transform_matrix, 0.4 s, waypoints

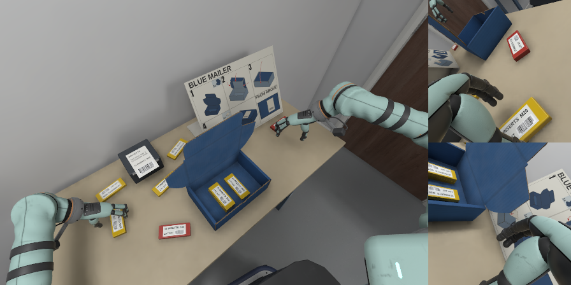R 502 -255 153, 0 0 -100, 68 73 0, 68, tips 13 -1 105, 18 79 106, 3 79 105. L 528 371 50, 0 0 -100, 3 100 0, 63, tips 13 -1 105, 18 -76 105, 3 -77 105. Base. Camera 225 163 695, 54 -26 -80, -44 -90 -1
right matrix: -0.734 0.679 -0.002 0.502 0.679 0.734 0.002 -0.255 0.003 0.000 -1.000 0.153; gripper: 0.068; thumb: 0.013 -0.001 0.105; index: 0.018 0.079 0.106; middle: 0.003 0.079 0.105
left matrix: -1.000 0.026 -0.005 0.528 0.026 1.000 0.000 0.371 0.005 0.000 -1.000 0.050; gripper: 0.063; thumb: 0.013 -0.001 0.105; index: 0.018 -0.076 0.105; middle: 0.003 -0.077 0.105
base: 0.000 0.000 0.000

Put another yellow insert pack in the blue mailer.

right matrix: -0.734 0.679 -0.002 0.502 0.679 0.734 0.002 -0.254 0.003 0.000 -1.000 0.153; index: 0.018 0.079 0.105; middle: 0.003 0.080 0.105
left matrix: -1.000 0.026 -0.002 0.529 0.026 1.000 -0.008 0.371 0.002 -0.008 -1.000 0.015; gripper: 0.051; thumb: 0.013 -0.007 0.105; index: 0.018 -0.070 0.105; middle: 0.003 -0.069 0.105
